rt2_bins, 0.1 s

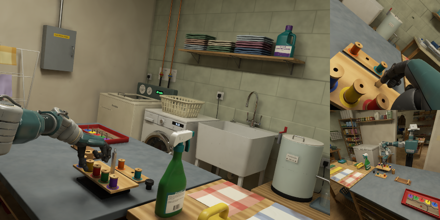R 487 -289 95, 32 -3 -95, 95 -3 32, 60, tips 15 9 124, 24 84 126, 6 84 125, -10 41 65, -21 39 59. Base. Camera -58 -1075 454, 73 67 -15, 68 -72 15

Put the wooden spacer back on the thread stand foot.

0 135 142 135 128 135 128 96 128 128 128 128 128 128 128 128 128 128 128 128 128 128 128 128 128 128
